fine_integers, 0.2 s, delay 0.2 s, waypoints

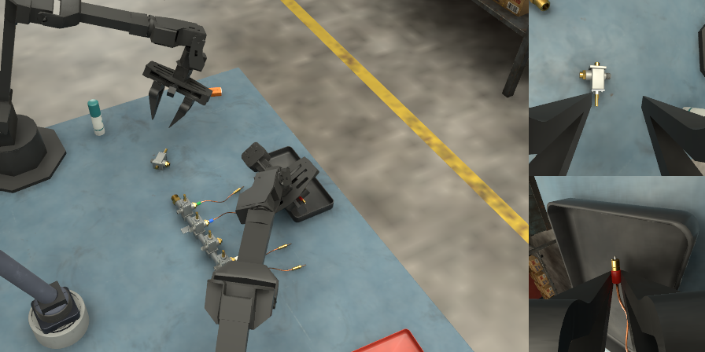R 546 22 24, 56 26 -79, -82 3 -57, 6. L 366 305 115, -49 -4 -87, -61 73 31, 40. Camera -7 -686 1050, 37 57 -73, 85 -53 2
54588,2175,2418,-18214,17235,-3253,555,36578,30454,11479,9888,-24547,-2062,3957

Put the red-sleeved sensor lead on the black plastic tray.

54603,2197,1876,-18261,17266,-3218,0,36579,30468,13141,9888,-24546,-2062,3957
